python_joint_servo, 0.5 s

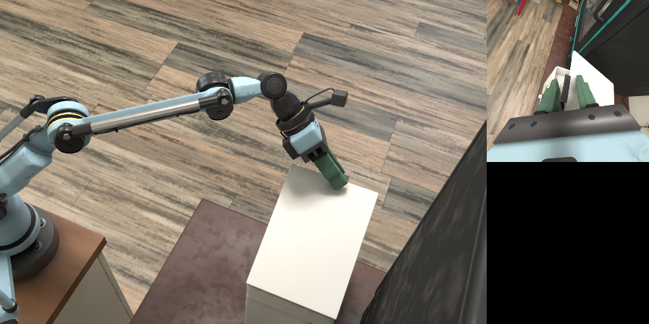R joints 7 51 85 -41 61 -162, 626 -204 1084, 40 -63 -66, -37 -78 51, 34. Camera 268 -618 1863, 22 53 -82, 93 -35 2
arm.servo_j([0.127, 0.894, 1.491, -0.710, 1.069, -2.833])
arm.gripper.move(0.034)

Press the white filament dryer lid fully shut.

arm.servo_j([0.066, 1.047, 1.699, -0.860, 1.164, -2.934])
